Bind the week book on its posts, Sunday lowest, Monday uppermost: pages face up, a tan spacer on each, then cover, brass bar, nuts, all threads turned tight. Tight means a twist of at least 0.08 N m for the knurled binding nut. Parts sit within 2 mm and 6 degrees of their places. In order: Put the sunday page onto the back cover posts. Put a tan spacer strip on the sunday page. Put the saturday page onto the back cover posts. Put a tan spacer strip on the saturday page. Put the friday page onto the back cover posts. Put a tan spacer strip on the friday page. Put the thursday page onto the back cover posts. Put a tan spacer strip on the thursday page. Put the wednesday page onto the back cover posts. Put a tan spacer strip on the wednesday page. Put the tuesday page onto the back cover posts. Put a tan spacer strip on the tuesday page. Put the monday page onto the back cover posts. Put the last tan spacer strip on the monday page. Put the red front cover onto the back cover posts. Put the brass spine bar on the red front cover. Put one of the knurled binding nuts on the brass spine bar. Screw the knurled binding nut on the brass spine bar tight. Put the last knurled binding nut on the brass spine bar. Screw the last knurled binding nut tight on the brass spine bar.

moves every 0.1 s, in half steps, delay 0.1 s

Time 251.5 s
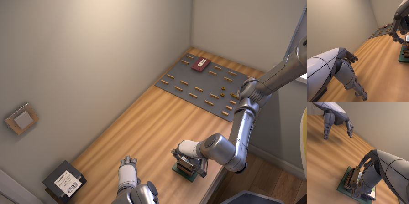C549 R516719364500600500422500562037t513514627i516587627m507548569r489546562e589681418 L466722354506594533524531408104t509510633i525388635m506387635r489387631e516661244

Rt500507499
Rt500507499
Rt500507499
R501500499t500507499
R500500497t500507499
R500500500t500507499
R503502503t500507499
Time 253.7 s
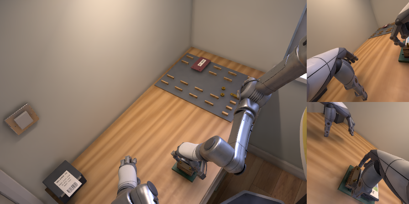C549 R516723364500600500422500562037t513514627i516587627m507548569r489546562e589681418 L466722354506594533524531408104t509510633i525388635m506387635r489387631e516661244

Rt500507499
Rt500507499
Rt500504500i501496500
Rt500499500i500499500
R501496501t500499501i500501501
R501494501
R503492500t500499502i500503503m500500502r500499501
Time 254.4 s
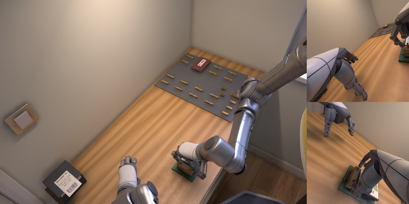C549 R516722364500600500422500562039t513513627i516588628m507548569r489546562e589681418 L466722354506594533524531408104t509510633i525388635m506387635r489387631e516661244

R503488500t499495505i500505506m500499506r500498505
R503480500t499495505i500505506m500499508r500499506
R500470500r501499506
R500464500m500500504r501500504
R503462500m500500503r500500503
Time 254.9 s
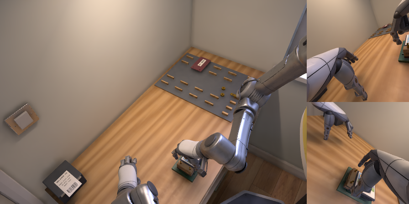C549 R515716364500600499422500562046t512508633i516594634m506547578r489544569e588680417 L466722354506594533524531408104t509510633i525388635m506387635r489387631e516661244

R503470500r500500502
R501484501
Re490496504
hold
hold
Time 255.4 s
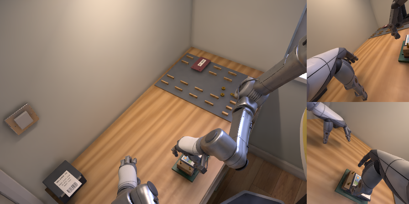C549 R515712364500600500422500562046t512508633i516594634m506547580r489544571e586680418 L466722354506594533524531408104t509510633i525388635m506387635r489387631e516661244

Ri500501500m500500501
Rt499496501i502505501m500501512
Rt498489502i505509502m499515537
Rt498486501i507514501m499539550
Rt498487499i507513499m501561538
Rm502549516
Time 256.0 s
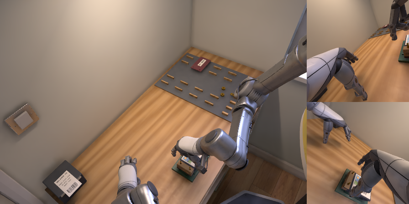C549 R515712364500600500422500562079t509495634i522608636m505573628r489544571e586680418 L466722354506594533524531408104t509510633i525388635m506387635r489387631e516661244

Rm501528502
hold
hold
R507500519t501505500i500497500m500494500
R507500540t501509501i500494500m500490500
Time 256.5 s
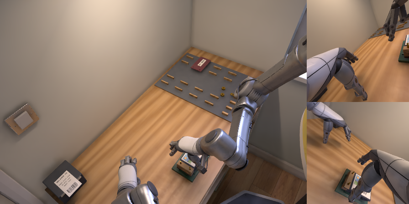C549 R515712364500600500422500562104t509490633i525612635m507613635r489544571e587680419 L466722354506594533524531408104t509510633i525388635m506387635r489387631e516661244

R511502561t502511501i500492500m500488500
R513502581501500501500i501493499m500495500e532480566
R516502595i501492499m500495500e539472579
R517502602t501503500i500496500m500496500e547466582
R520504605t501503500i500497500e553464579
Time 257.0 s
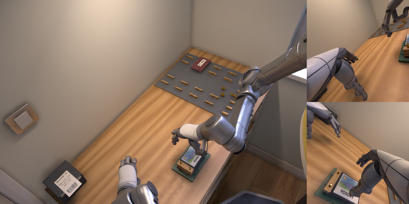C549 R518713384499600500422500562080t511502634i526598635m507599635r489544571e598674437 L466722354506594533524531408104t509510633i525388635m506387635r489387631e516661244

R520504605t500502500i500498500e554460575
R520502605t500510500i500493500m500495500r500500498e553454571
R520502602t500501500i499500500m500499500r500499500e553450565
R521504601i500502500m500501500r500500501e555448561
R523504602r500500501e555446558
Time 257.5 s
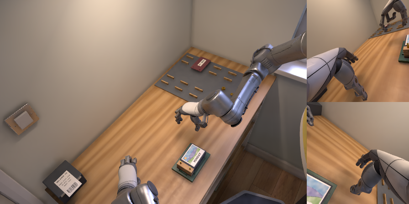C549 R523715413500600500422500562070t512508634i525595635m507595635r489543571e613661456 L466722354506594533524531408104t509510633i525388635m506387635r489387631e516661244

R524502604501500501500e554442554
R525502603e551440548
R527502601e548440542
R527502601e546440537
R527500601e543440531
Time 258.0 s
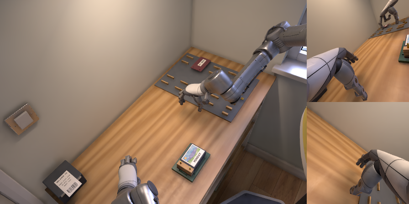C549 R530716441499600500422499562075t511506634i526596635m507597635r489543571e628645468 L466722354506594533524531408104t509510633i525388635m506387635r489387631e516661244

R528500600e539442527
R531502600501500501500e535446522
R531502600e532448519
R530502598e525454515
R528500600e519458512
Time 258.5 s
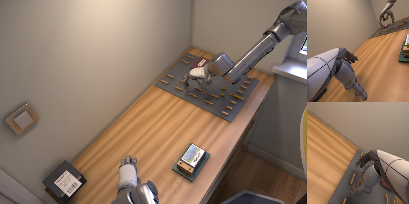C549 R538717472499600500421499562075t511506634i526596635m507597635r489543571e638630475 L466722355506594533524531408104t509510633i525388635m506387635r489387631e516661244

R528500600e515462510
R530500598e511468509
R528500600e511474506
R528502600501500501500e503478506
R530502598
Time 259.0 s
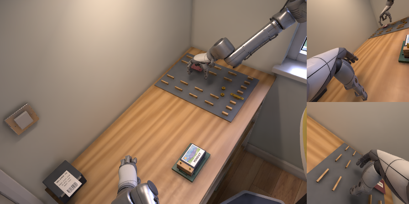C549 R545718497499600500421499562075t511506634i526597635m507597635r489543571e641620477 L466722355506594533524531408104t509510633i525388635m506387635r489387631e516661244

R530500598503500500500
R528498597
R527500593
R523504577
R517506558
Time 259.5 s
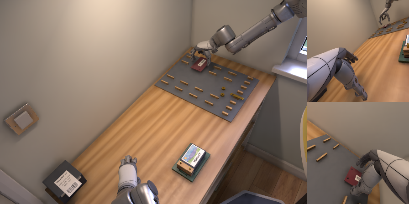C549 R552719524499600501421498562075t511506634i526597635m507597635r489543571e638617478 L466722355506594533524531408104t509510633i525388635m506387635r489387631e516661244

R510510534
R507512516
R504508504
hold
R503498497501500501500
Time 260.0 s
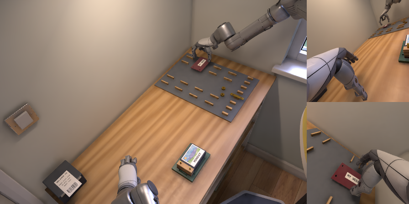C549 R554722531499600501421498562075t511506634i526597635m507597635r489543571e636620478 L466722355506594533524531408104t509510633i525388635m506387635r489387631e516661244

hold
hold
hold
hold
R500496494
hold
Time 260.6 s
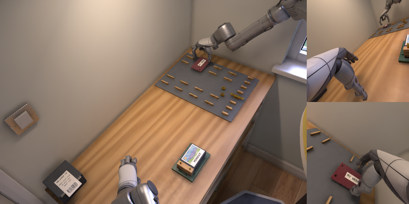C549 R554722531498600501421498562075t511506634i526597635m507597635r489543571e636620478 L466722355506594533524531408104t509510633i525388635m506387635r489387631e516661244

R502496496
hold
hold
R502508496
R502520496
R503526497
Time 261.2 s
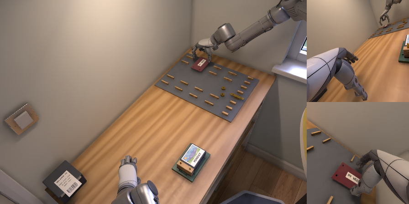C549 R554724530498600501421498562075t511506634i526597635m507597635r489543571e636622477 L466722355506594533524531408104t509510633i525388635m506387635r489387631e516661244

R503526497
R502522496
R503516497
R502510496
R503506497
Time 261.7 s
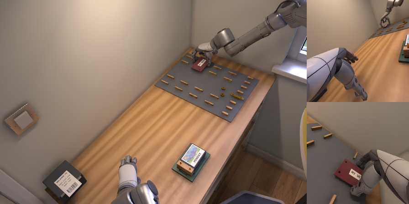C549 R554731530498600501421498562075t511506634i526597635m507597635r489543571e634628476 L466722355506594533524531408104t509510633i525388635m506387635r489387631e516661244

hold
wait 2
Rt500502500i500496500m500496500
Rt501504500i500495500m500495500
Ri500495500m500495500
Rt501503500i500495500m500495500
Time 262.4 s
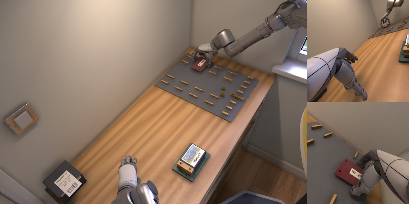C549 R554731530498600502421497562069t512508634i526593635m507593635r489543571e634628476 L466722355506594533524531408104t509510633i525388635m506387635r489387631e516661244

Rt500499500i500499500m500499500
Rt500505500i500498500m500499500r500500499
Rt500507500m500499500r500500497
Rt500508500i500498500m500498500r500500497
Rt500507500i499497500m500496500r500500497
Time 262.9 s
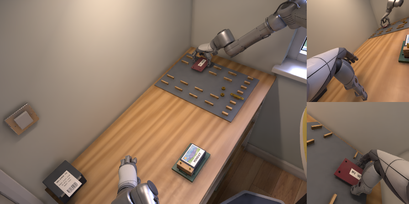C549 R554731530498600502421497562067t512509634i526592635m507592635r489543569e634628476 L466722355506594533524531408104t509510633i525388635m506387635r489387631e516661244

Rt500507500i499496500r500500497
Rt500506500r500500497
Rt500507500i500496500r500500497
hold
R500492497t500507500m500497499r500501498
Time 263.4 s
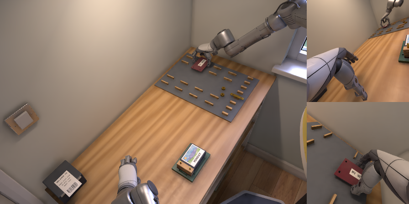C549 R554731530498600502421497562066t512509634i526591635m507591636r489544564e634628476 L466722355506594533524531408104t509510633i525388635m506387635r489387631e516661244

R500484497
R502474496
R502464496
R498454486
R492446469
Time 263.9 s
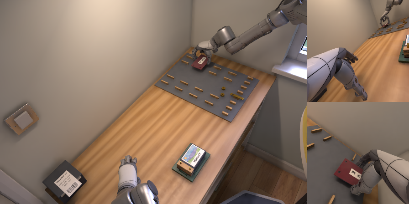C549 R554722529498600502421497562066t512509634i526591635m507591635r489544563e637622477 L466722355506594533524531408104t509510633i525388635m506387635r489387631e516661244

R485452443500498500500e515460508
R478470419e511480503
R472484403e507500499
R469492397
R468494396
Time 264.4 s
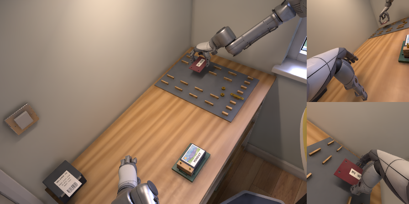C549 R546716506498600502421497561066t512509634i526591635m507591635r489544563e641618477 L466722354506594533524531408104t509510633i525388635m506387635r489387631e516661244

R468494396
R469494394
R469494397e480526497
R469494397
R469494397
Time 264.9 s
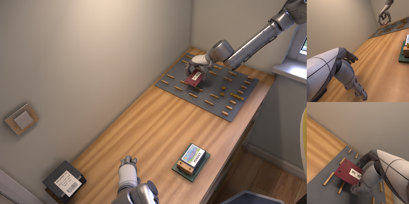C549 R538715481498600502421497561066t512509634i526591635m507591635r489544563e638626476 L466722355506594533524531408104t509510633i525388635m506387635r489387631e516661244

R470494396
R469494394
R470494396e458550485
R473494396t500507500r500501499
R475492395t500507500
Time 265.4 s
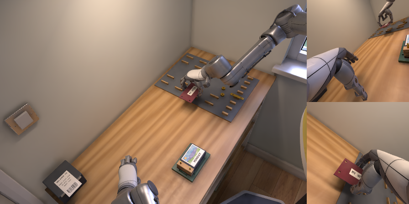C549 R530714453498600502421497561066t512509634i526591635m507591635r489545563e630640471 L466722355506594533524531408104t509510633i525388635m506387635r489387631e516661244

R479494393t500507500
R482494393t500507500e450558465
R485494393t500507500e447554462
R489494392t500507500e450556456
R495496392t500507500e453560451
